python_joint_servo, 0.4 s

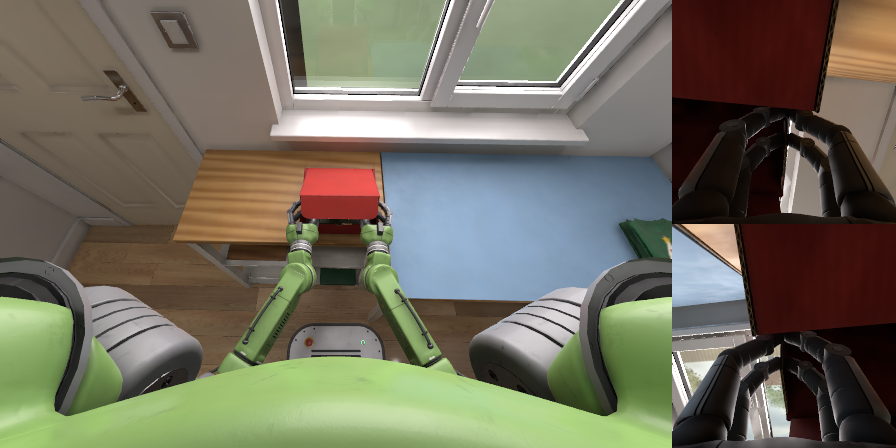R joints -25 -25 4 106 95 32 166, 511 -124 107, 98 -5 -18, 6 100 8, 0, tips 18 -6 146, 18 7 146, -18 6 146, -18 -9 146. L joints -28 -23 2 106 96 34 165, 515 100 107, 98 1 -18, -3 100 -8, 0, tips 19 7 146, 18 -6 146, -18 -5 145, -18 9 146. Torso joints 710. Base. Head 0 62. Camera 95 0 778, 47 0 -88, 0 -100 0
right.servo_j([-0.433, -0.443, 0.078, 1.853, 1.666, 0.565, 2.902])
right.gripper.move(0.000)
right.move_thumb(0.018, -0.006, 0.146)
right.move_index(0.018, 0.007, 0.146)
right.move_middle(-0.018, 0.006, 0.146)
right.move_ring(-0.018, -0.009, 0.146)
left.servo_j([-0.491, -0.395, 0.041, 1.856, 1.675, 0.594, 2.882])
left.gripper.move(0.000)
left.move_thumb(0.019, 0.007, 0.146)
left.move_index(0.018, -0.006, 0.146)
left.move_middle(-0.018, -0.005, 0.145)
left.move_ring(-0.018, 0.009, 0.146)
torso.move(0.710)
base.move(0.000, 0.000, 0.000)
head.move(0.000, 1.082)

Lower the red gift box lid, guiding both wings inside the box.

right.servo_j([-0.426, -0.443, 0.077, 1.850, 1.669, 0.557, 2.903])
right.move_thumb(0.018, -0.004, 0.145)
right.move_index(0.018, 0.004, 0.145)
right.move_middle(-0.018, -0.003, 0.142)
right.move_ring(-0.018, 0.003, 0.141)
left.servo_j([-0.486, -0.400, 0.043, 1.861, 1.684, 0.588, 2.875])
left.move_thumb(0.019, 0.004, 0.145)
left.move_index(0.018, -0.001, 0.144)
left.move_middle(-0.018, 0.003, 0.141)
left.move_ring(-0.018, -0.003, 0.140)
